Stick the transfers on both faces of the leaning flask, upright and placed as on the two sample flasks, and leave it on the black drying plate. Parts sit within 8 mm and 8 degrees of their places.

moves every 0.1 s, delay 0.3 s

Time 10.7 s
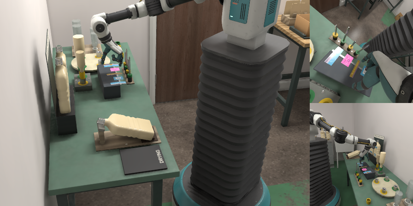C532 R446713685477597493594524525054t515500624i516593625m506544575r490540567l479539560e504642706

hold
R507508499
R513518500
R515523500501499500500
R513521500
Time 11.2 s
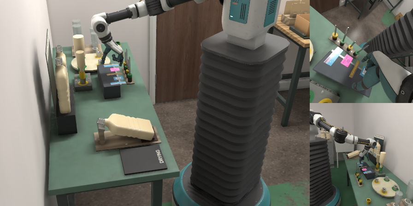C532 R447713685476597493594524525054t515500624i516593625m506544575r490540567l479539560e505642707

R508517500500500500500
R503514499
R501512499
R501509499
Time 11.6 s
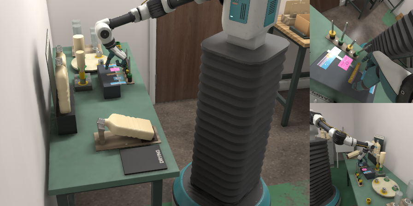C532 R452723685477597494594524526054t515500624i516593625m506544575r490540567l479539560e507646707

R499504499
R497498498
R496494498
R496493498
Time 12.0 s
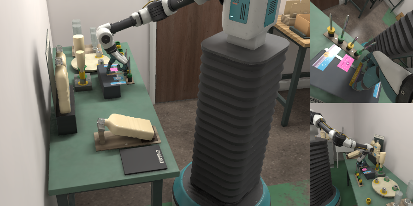C532 R452728685477597494594524525054t515500624i516593625m506544575r490540567l479539560e508649705

R495492498
R494492497
R494492497
R495493497t500501500i500498500
